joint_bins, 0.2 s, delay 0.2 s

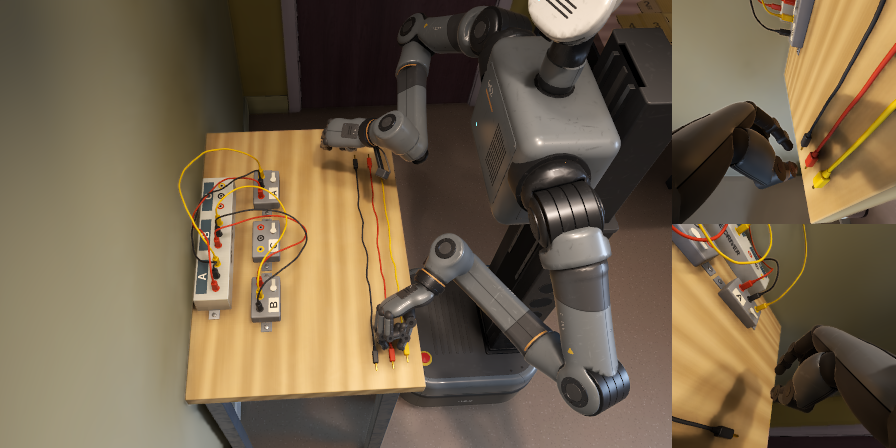R joints 24 53 -70 137 -12 -115 73, 413 -199 105, 8 -50 -86, 97 -17 19, 6, tips 16 31 124, 25 62 125, 6 44 75, -13 41 67. L joints -16 55 -56 134 -47 -100 59, 321 293 49, 8 70 -71, -97 -10 -21, 7, tips 17 -30 124, 25 -63 125, 6 -44 75, -13 -41 67. Torso joints 660. Base. Camera 480 724 1187, -4 -54 -84, -100 6 1

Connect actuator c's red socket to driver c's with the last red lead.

101 119 123 117 88 131 113 15 128 128 128 128 128 128 128 128 128 128 128 128 129 128 128 128 129 128 127 17 128 128 128 128 128 128 128 128 128 128 128 128 128 128 128 128
